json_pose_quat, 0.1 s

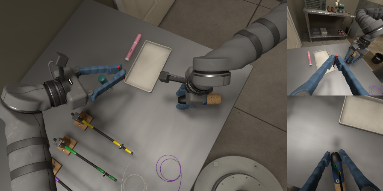R 509 -38 870, 22 14 -97, 69 -72 5, 30. L 648 64 1048, -16 -87 -47, -98 17 2, 3. Camera 352 144 1579, 34 -14 -93, -69 -71 -15
{"right": {"position": [0.509, -0.038, 0.870], "rotation": [0.023, -0.918, -0.374, -0.128], "gripper": 0.030}, "left": {"position": [0.648, 0.064, 1.048], "rotation": [0.399, 0.556, -0.654, 0.322], "gripper": 0.003}}

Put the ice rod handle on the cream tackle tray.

{"right": {"position": [0.510, -0.038, 0.882], "rotation": [0.024, -0.918, -0.374, -0.127], "gripper": 0.000}, "left": {"gripper": 0.000}}
